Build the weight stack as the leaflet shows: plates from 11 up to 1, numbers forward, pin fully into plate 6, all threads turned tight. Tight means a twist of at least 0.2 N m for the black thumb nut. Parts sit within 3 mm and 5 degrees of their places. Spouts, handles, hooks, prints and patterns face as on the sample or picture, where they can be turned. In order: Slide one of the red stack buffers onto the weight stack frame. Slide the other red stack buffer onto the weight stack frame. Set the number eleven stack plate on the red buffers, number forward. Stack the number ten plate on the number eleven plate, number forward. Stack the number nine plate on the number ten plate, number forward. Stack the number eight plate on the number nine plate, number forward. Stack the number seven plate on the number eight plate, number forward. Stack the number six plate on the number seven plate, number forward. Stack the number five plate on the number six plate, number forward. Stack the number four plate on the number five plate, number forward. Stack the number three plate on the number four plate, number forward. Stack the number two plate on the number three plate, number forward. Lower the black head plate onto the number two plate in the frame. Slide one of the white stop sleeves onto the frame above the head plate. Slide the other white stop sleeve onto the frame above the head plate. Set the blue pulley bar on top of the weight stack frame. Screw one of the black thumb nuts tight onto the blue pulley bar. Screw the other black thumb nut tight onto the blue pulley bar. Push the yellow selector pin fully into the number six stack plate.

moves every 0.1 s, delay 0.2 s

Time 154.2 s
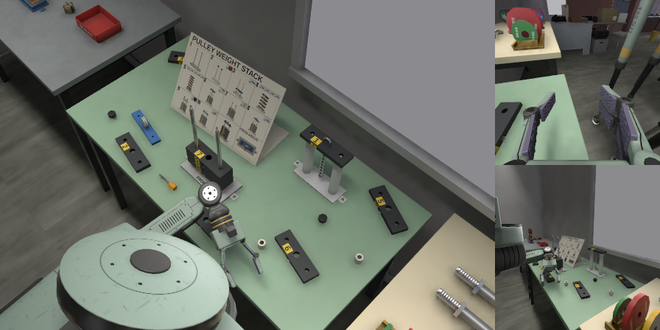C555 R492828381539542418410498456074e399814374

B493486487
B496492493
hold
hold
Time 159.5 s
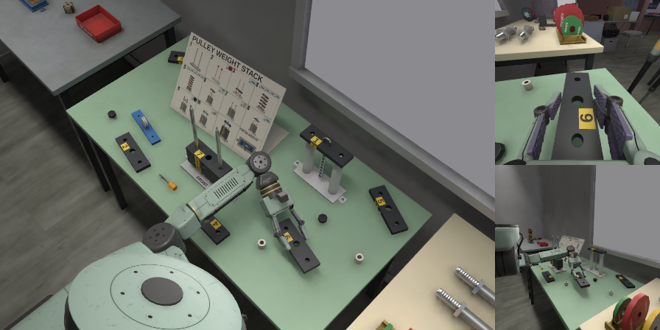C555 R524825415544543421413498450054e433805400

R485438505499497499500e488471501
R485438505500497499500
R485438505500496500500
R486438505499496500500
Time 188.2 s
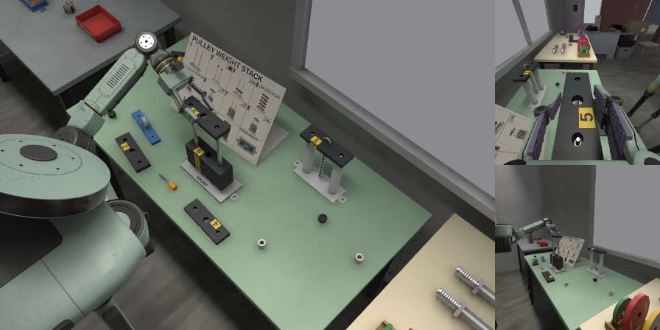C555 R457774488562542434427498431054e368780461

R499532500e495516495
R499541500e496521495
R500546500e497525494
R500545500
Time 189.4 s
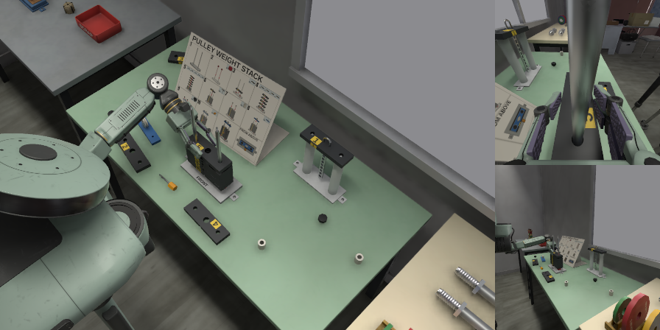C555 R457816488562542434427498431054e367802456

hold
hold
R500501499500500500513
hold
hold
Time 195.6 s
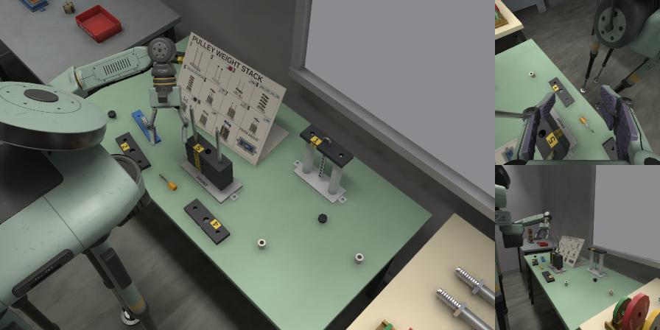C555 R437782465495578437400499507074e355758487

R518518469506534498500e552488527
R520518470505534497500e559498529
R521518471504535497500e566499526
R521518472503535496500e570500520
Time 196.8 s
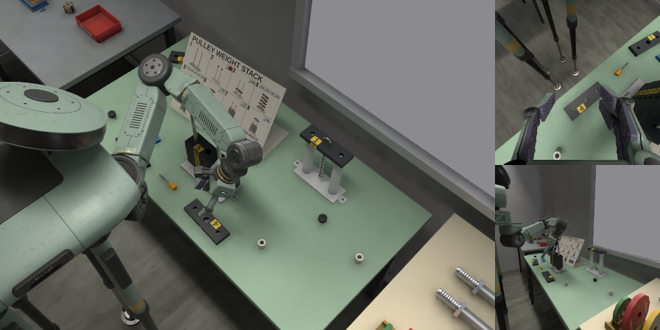C555 R461807431450587506509498600074e438751499

R509527493504533511500e558504470
R503529502507528515500e551501467
R498529510511523517500e545502466
R493529517515519518500e541504466
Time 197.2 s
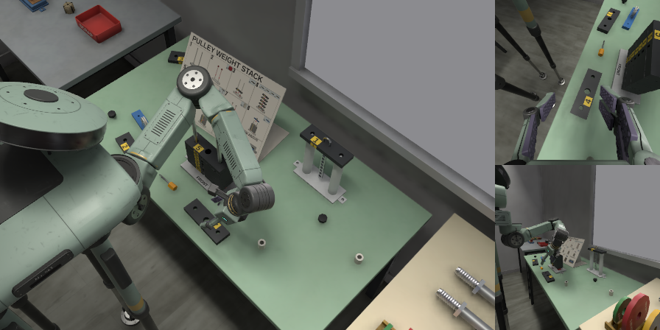C555 R465819428446577535554499584074e462751486

R490530519516515519500e539508464
R492530518515511515500e534505464
R494528514512509511500e528511469
R496523509508506506500e519514481
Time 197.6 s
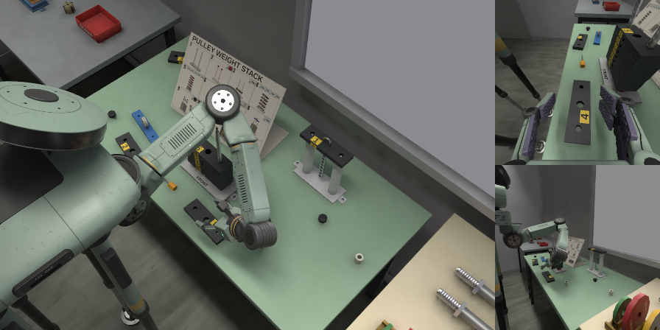C555 R462831435440551562571499570074e478753472

R498516504503503503500e509513493
R499508501
hold
hold
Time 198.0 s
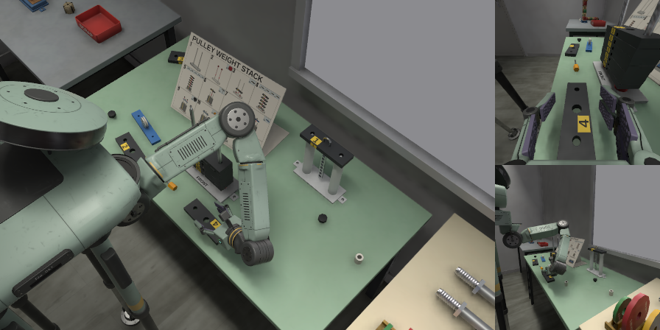C555 R461839438441542569575499566074e484758466

R500500500
R500502500
R499509502
R497517503
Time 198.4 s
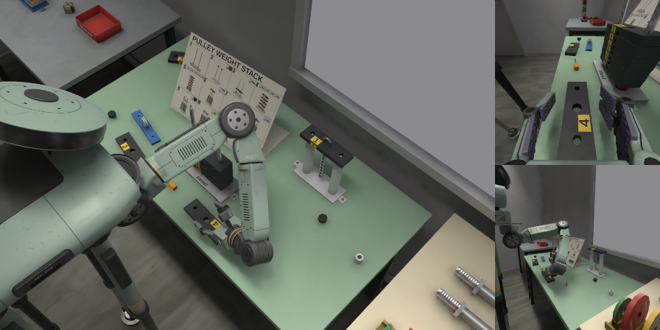C555 R461839438441542569576499566074e484759466

R496521504
R496519504
R497513503
R499507501
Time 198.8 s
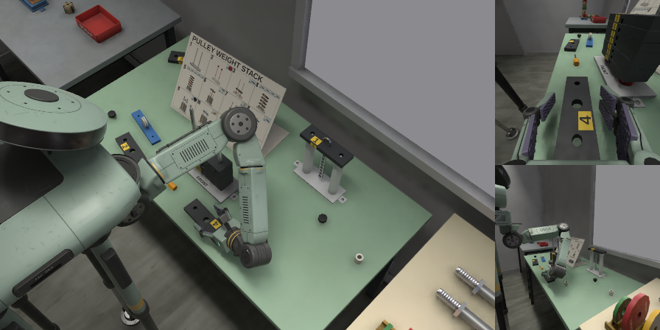C555 R459847439441542569575499566074e484764467

hold
hold
R500500500500500500460
R500500500500499500460
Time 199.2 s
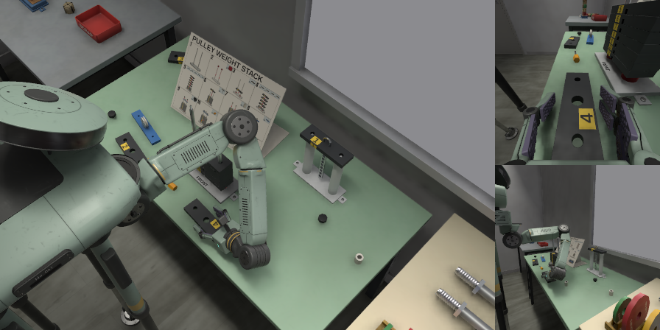C555 R459848440441542569575499566074e485766467

R500500500500500500460
R500500500500500500460
R500499500500500500460
R500500500500500500460
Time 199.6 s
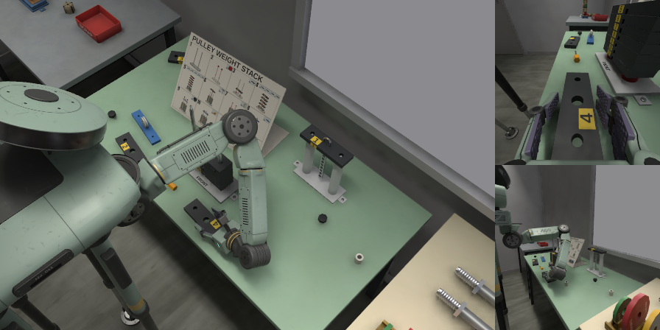C555 R459848440441542569575499566056e485766467

R500500500500500500490
R500500500500500500490
R500500500500500500490
hold
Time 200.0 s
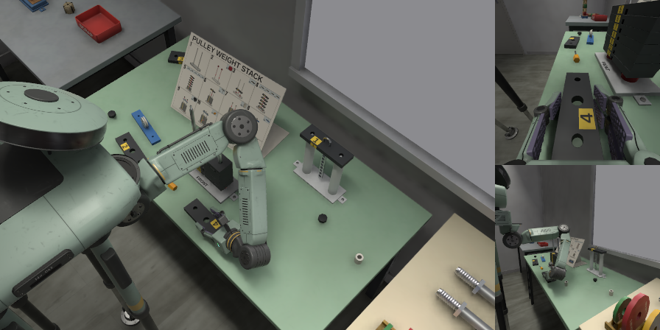C555 R459848440441542569575499566054e485766467

hold
hold
R500490500
R500479500500499500500
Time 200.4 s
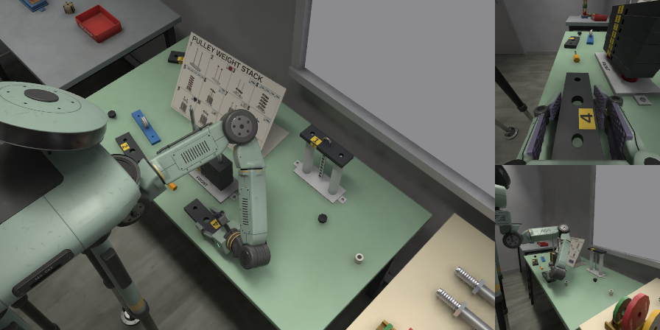C555 R459848440441542569575499566054e485766467

R501468499501494500500e491474505
R503464497501488500500e487472508
R505467495501479501500e483476514
R505471494501472501500e479483519
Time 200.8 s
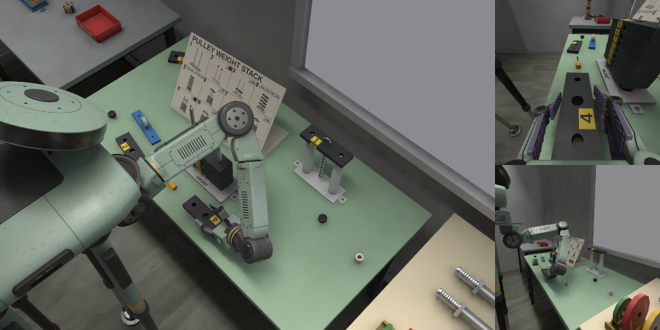C555 R460838439436543563569499572054e481757470

R506476493501469501500e478486520
R506479493500469501500e478488518
R507481493500468501500e477487517
R507482493500468500500
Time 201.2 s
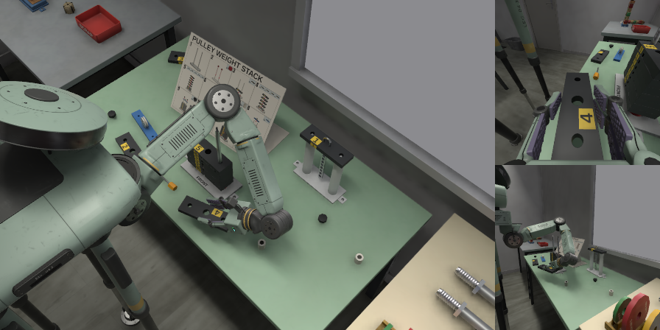C555 R462828436415543531533499594054e471750478

R507481493501469500500
R507478494501469501500e467500525
R508476496500468501500
R508474498500469501500e458499525
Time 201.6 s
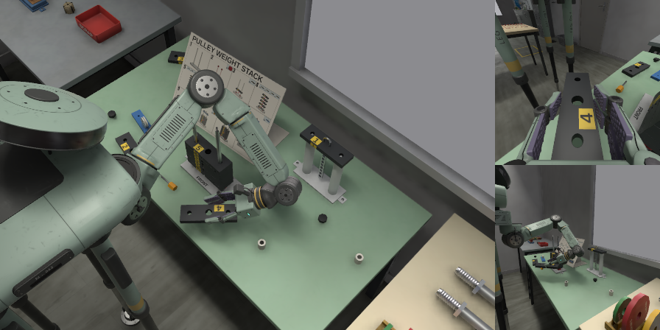C555 R465820433410543489487499599054e459747487

R509470499500468501500e453499524
R508467500499469501500e449504523
R509463503499469501500e443504521
R509458505499468501500e439509519
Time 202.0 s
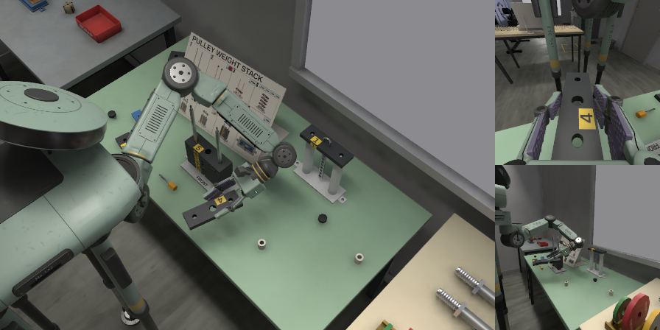C555 R469809433425543450444499583054e439746497

R510452508499468501500e438505513
R509448511499469501500e439503507
R508444515499469501500e439502502
R506444520499469500500e438498496
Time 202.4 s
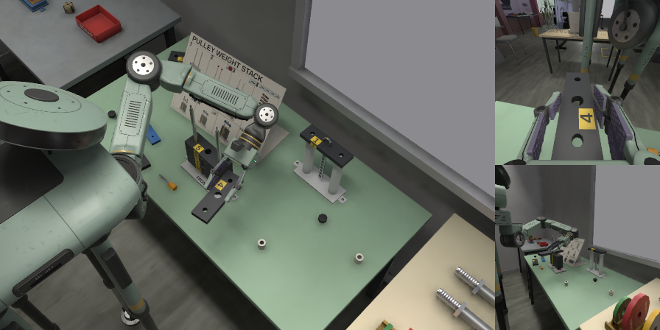C555 R473790436455543422413499549054e413748503

R502449526499469500500e437500492
R497456532499469501500e437504488
R492464539498469501500e436501481
R487471544498469500500e438494473
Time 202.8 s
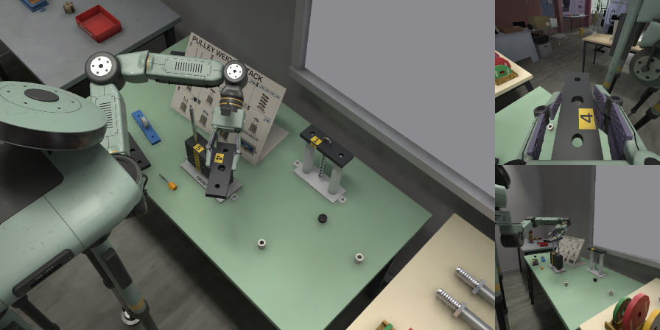C555 R474769446496543410400499504054e386748500

R482479551499469499500e439494467
R477487555500470500500e445498466
R475495556499473500500e453503468
R477500552499476500500e464503472
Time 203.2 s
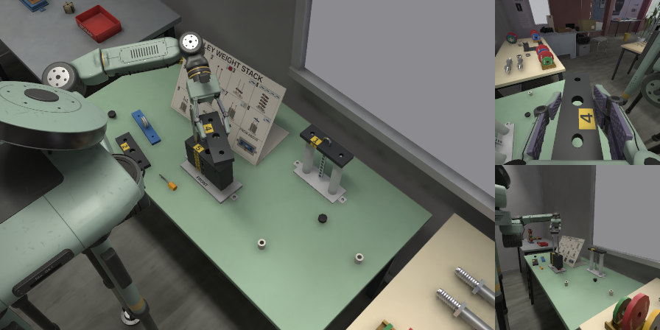C555 R466761467536543417408499460054e361746487

R480506545500480500500e472504477
R484509534500484500500e480505483
R491511520500490499500e488506490
R496510509e494505496
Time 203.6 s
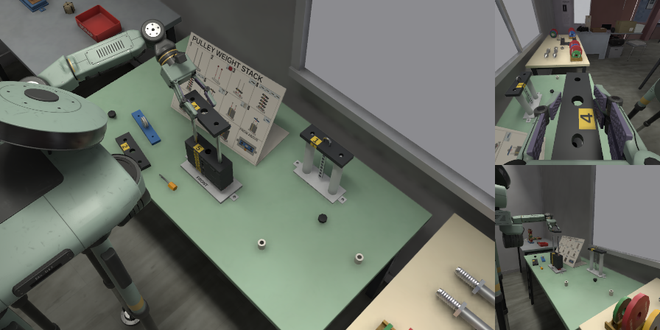C555 R458763486559543432425499434054e348748476

R499506503500499500500
hold
hold
hold
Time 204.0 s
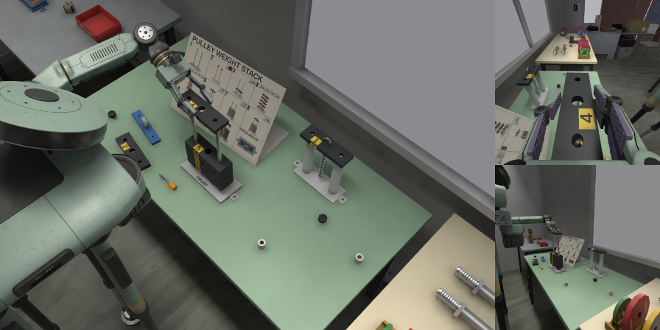C555 R457766489562543434428499431054e346749475

R500498499499500499500
hold
R500500499
R501506498
R501511497
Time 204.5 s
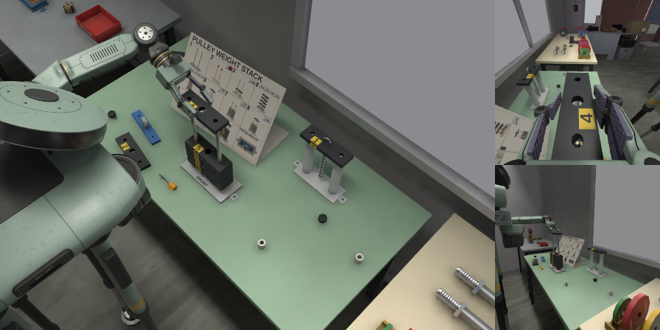C555 R457767488562542434428499431054e346749475

R501512498
R500512500
R499512500
R499515500e499505501
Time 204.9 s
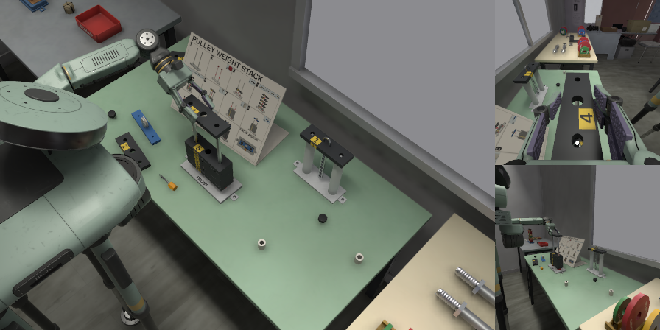C555 R458772487562542434428499431054e346752476

R499520500e499506501
R499528501
R499537501
R500542500e499521505
